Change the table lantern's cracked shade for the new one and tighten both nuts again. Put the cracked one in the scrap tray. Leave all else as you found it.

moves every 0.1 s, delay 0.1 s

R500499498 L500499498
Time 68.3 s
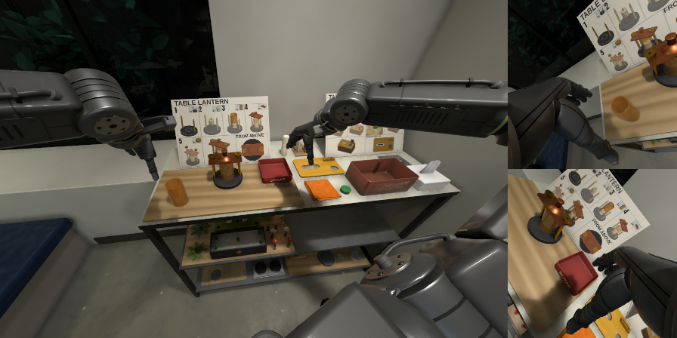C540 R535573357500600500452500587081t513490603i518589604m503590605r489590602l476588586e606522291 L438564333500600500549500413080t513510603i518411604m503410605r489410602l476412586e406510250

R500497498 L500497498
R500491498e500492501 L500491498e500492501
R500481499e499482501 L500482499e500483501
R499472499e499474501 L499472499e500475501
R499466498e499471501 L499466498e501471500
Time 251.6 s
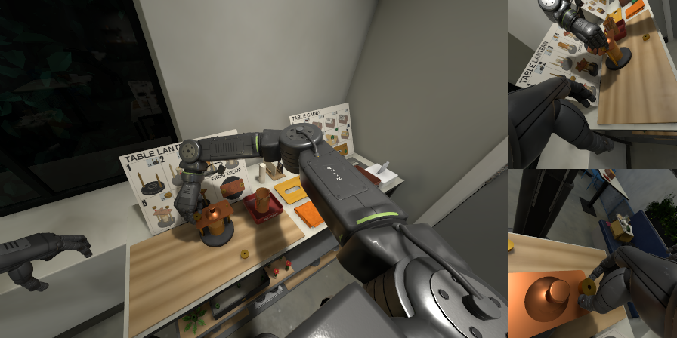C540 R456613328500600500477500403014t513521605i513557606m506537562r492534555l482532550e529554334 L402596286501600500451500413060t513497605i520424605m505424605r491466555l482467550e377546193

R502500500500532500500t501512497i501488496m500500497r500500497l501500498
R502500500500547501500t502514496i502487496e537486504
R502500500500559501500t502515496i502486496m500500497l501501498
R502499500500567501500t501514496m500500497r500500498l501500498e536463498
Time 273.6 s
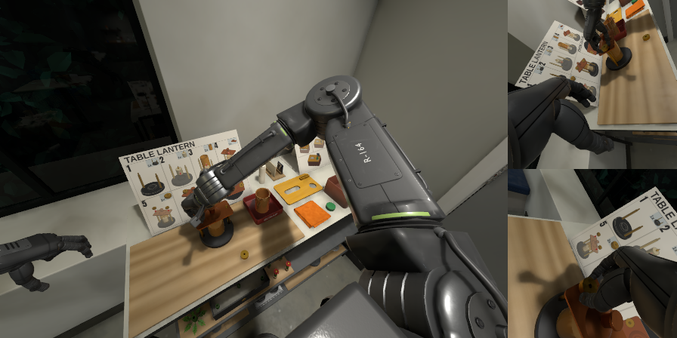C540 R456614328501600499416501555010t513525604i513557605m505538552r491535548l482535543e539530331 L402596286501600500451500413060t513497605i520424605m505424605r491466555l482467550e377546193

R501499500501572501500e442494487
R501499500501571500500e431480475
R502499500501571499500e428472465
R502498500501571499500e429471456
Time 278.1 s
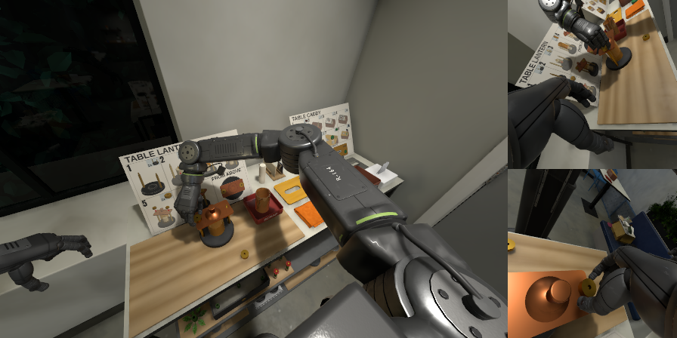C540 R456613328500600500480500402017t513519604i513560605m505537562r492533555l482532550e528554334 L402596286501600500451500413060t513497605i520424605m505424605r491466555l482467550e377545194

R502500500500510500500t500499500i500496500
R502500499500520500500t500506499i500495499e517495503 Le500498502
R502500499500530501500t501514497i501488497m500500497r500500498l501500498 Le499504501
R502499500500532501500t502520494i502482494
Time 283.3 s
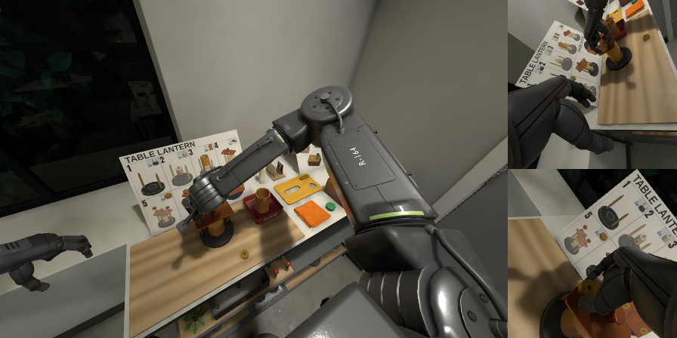C540 R456613328500600501425499566017t511519604i513560605m505538553r491536547l482535543e538535333 L402596286501600500451500413060t513497605i520424605m505424605r491466555l482467550e377546194

Rt501499500m500500505r500499503l500499503
R502500500500501500500t501506500i499495500m500500506r500498506l501498505
R502500500500503500500t501506500i500495500m500499505
R502500500500505500500i500494500
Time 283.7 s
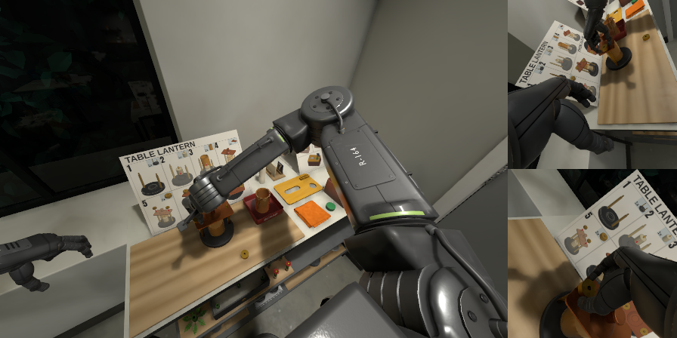C540 R456613328500600500425499566016t512520605i512560605m505537559r492534552l482533547e538535333 L402596286501600500451500413060t513497605i520424605m505424605r491466555l482467550e377546194

R501500499500508500500t500501500i500498500
R501500499500515500500t501508498i501492498m500500499r500501499
R501500499500526500500t502515495i503485495m500500497r500500498l500500498
R501499499500534500500t502520493i503480493r500500497e473501496
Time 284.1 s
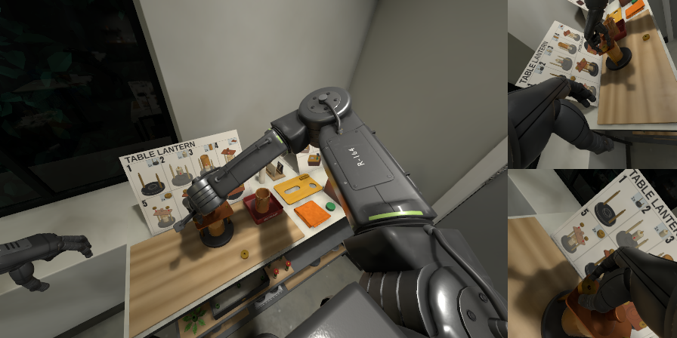C540 R456613328500600500431500572011t512522605i512556606m505536562r492534555l482532550e537535333 L402596286501600500451500413060t513497605i520424605m505424605r491466555l482467550e377546194

R501499499500536500500t503519494m500500497l501500498e467493492
R501499499500535500500t505519494m500500497r500500498l501501498e463484487
R502499499501534500500t509519494r500500498e463478484
R502499499500491500500m500500497r500500498l500500498e508505503
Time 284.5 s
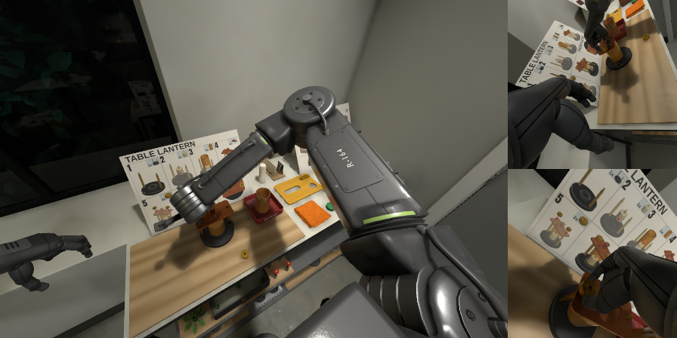C540 R456613328500600500462500593010t506523604i513555605m506536558r492534552l483533547e528534331 L402596286501600500451500413060t513497605i520424605m505424605r491466555l482467550e378546193

hold
Rt513520494m500500497r500500498l500500498
hold
hold
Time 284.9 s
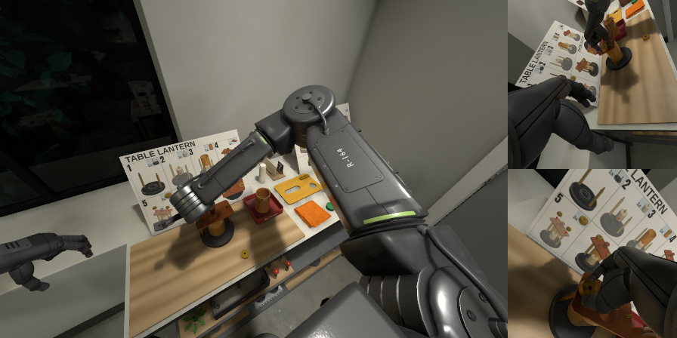C540 R456613328500600500457500590010t509523604i513555605m506536555r492533550l482533545e529534331 L402596286501600500451500413060t513497605i520424605m505424605r491466555l482467550e377546193

R500499499500501500500i503482494m500501499r500501498l500501499
hold
R501499499
hold
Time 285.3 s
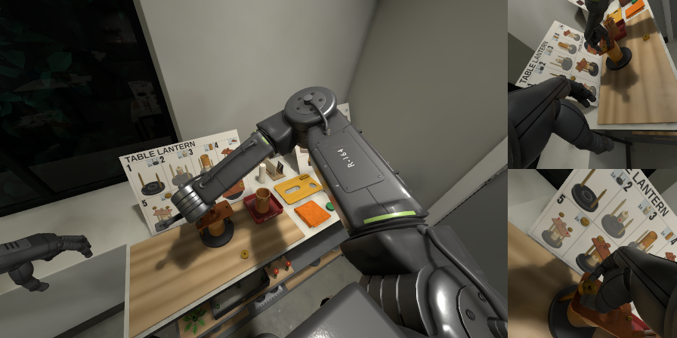C540 R456613328500600500456500590011t510523604i513555605m506537553r492534548l482534544e530535332 L402596286501600500451500413060t513497605i520424605m505424605r491466555l482467550e377546193

R501499499500500500500t506513497i501488497r500501500
R501499499500498500500t501503499i500497499r500501500
R502499499500497500500t500499500i500501500r500499500
R502499499500497500500t500499500i500501500r500499500
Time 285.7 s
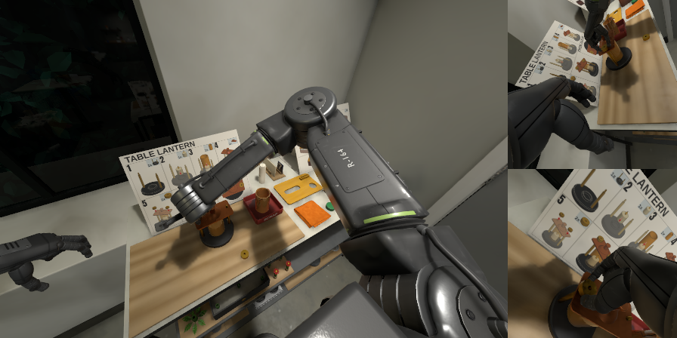C540 R455613328500600499455500589012t509522604i513556605m506537553r492535548l482534544e530535332 L402596286501600500451500413060t513497605i520424605m505424605r491466555l482467550e377546193

R502497499t501498500i500501500
R502491500500497500500t501497500i500502500
R502482500500493501500t501494500i500506500m500499502r500500501l500500501
R504469499500487501500t502495500m500500505l500500503e520480497
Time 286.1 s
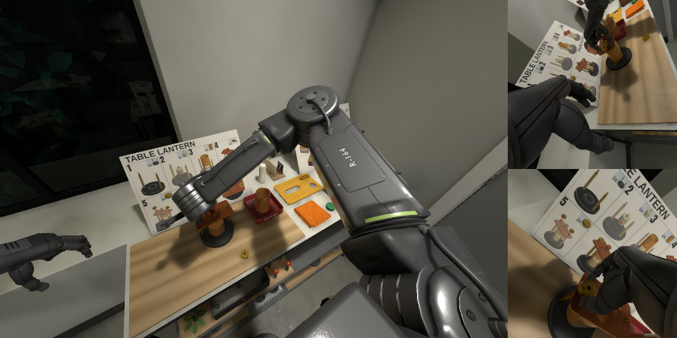C540 R456612328500600499452501588016t510519604i513559606m506537553r492534548l482534544e531534332 L402596286501600500451500413060t513497605i520424605m505424605r491466555l482467550e377546194

R511463496500479500500i500503500m500499506r500500504l500499503
R531469488501471500500t502499500m500500505l501498503
R551481479501465500500m500500504l501499503
R566492473500462500500r500500502
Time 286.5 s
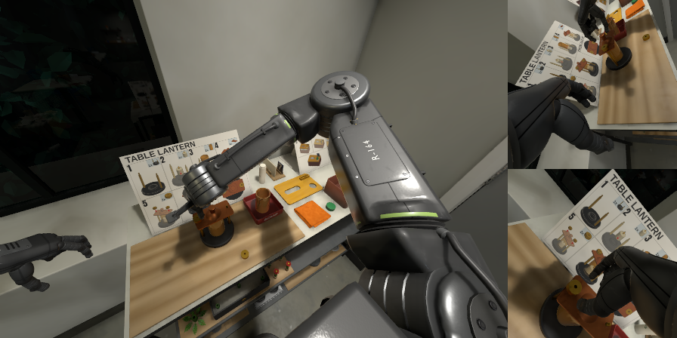C540 R461602326500600500432500574022t512516604i513563606m506536560r492534552l482533547e541528331 L402596286501600500451500413060t513497605i520424605m505424605r491466555l482467550e378546194

R572499470499460500500
R572508469499457500500m500500501r500500502l500500501e597534479
R565521471499455500500l500500501e589550476
R548541478500454500500r500500502l500500501e564559482
